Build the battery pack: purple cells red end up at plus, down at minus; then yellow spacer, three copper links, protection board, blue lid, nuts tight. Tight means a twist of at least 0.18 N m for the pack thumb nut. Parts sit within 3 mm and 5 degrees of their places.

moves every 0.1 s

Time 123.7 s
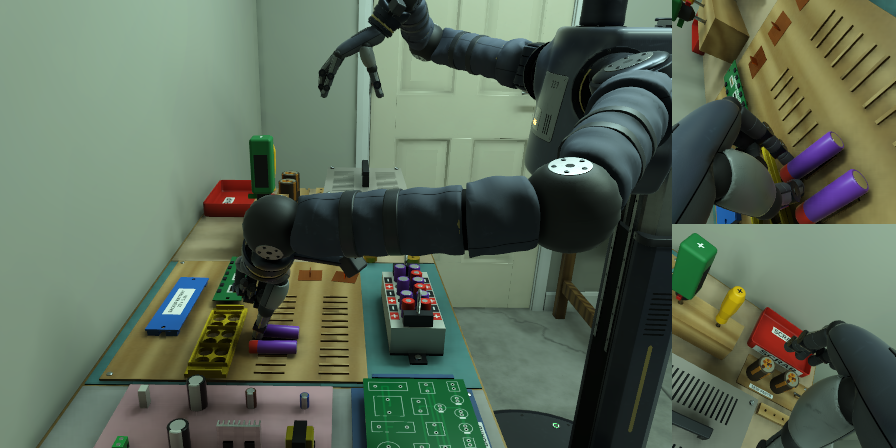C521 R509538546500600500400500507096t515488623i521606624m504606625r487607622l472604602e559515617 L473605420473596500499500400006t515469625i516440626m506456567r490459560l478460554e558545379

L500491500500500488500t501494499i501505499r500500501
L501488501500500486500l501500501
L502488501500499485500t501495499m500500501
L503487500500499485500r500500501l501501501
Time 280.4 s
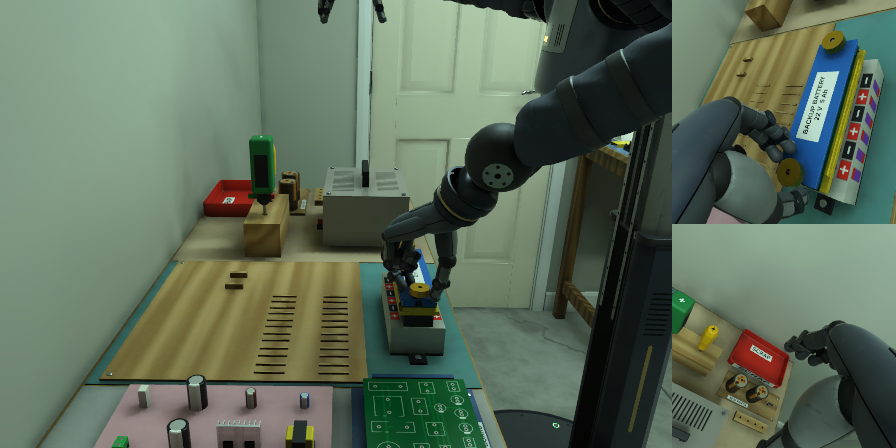C521 R509500546500600500400500507096t515488623i521606624m504606625r487607622l472604602e559477617 L528585413500600500571500430032t515477625i524430625m506430625r490460566l478461559e599490362

L501500500500482500500t500498500i500502500m500501500
L501500500500482500500t500494500i500505500m500504500
L500500500500482500500
L499499500500482500500t499495500i500505500m500504500
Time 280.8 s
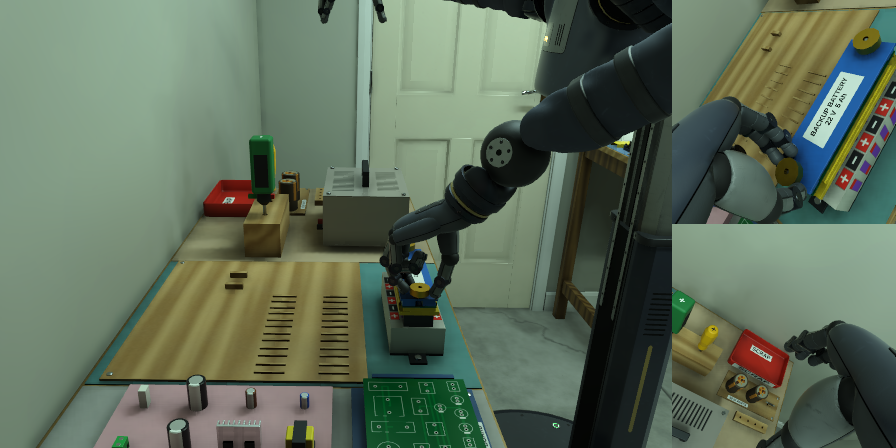C521 R509500546500600500400500507096t515488623i521606624m504606625r487607622l472604602e559477617 L529585413500600500587500451024t515473625i524434625m506433625r490460566l478461559e600489362

L499500500500482500500t499500500i500505500m500504500
L499500500500482500500i500505500m500504500
L499499500500483500500i500501500m500504500
L500499500500490500500t501495499i500501499m500501499
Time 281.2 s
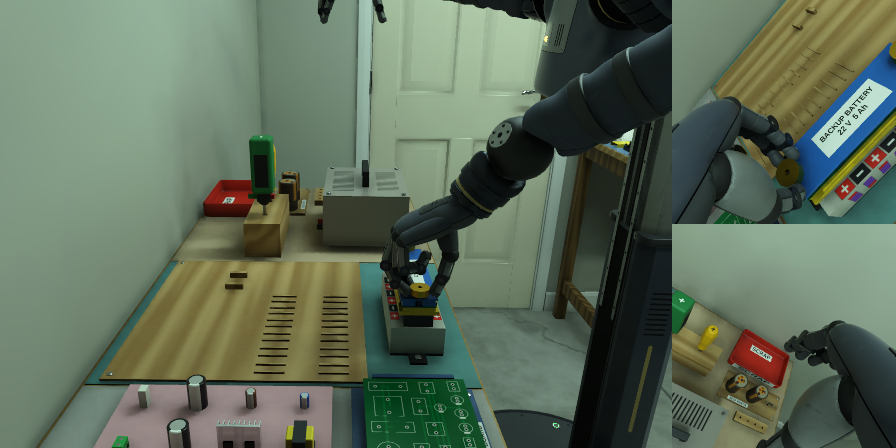C521 R509500546500600500400500507096t515488623i521606624m504606625r487607622l472604602e559477617 L528585413500600500596500474022t514473625i524438626m506436626r490460566l478461559e600489362

Lt501490498i499504499m500503499r500499498l501500499
Lt502485496i499506498m500505497r500500497l501500497
L500500499t501485496i499507498m500507497
L500500500500501500500i499507498m500508497r500500497
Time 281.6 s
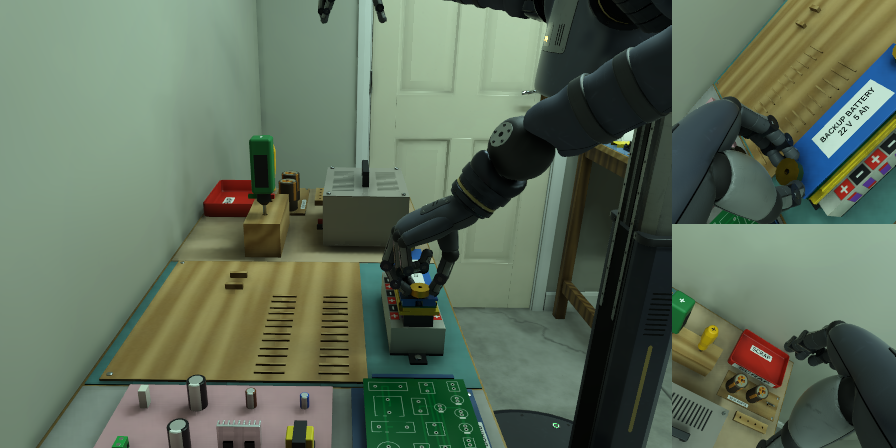C521 R509500546500600500400500507096t515488623i521606624m504606625r487607622l472604602e559477617 L529585413500600500597500474018t515470624i524439625m506436625r490460563l479461557e600489362

L500500500500507500500r500500497l501499497
L500500499500514500500
L500500499500517500500r500500497
L500500500500518500500r500499497l500500498
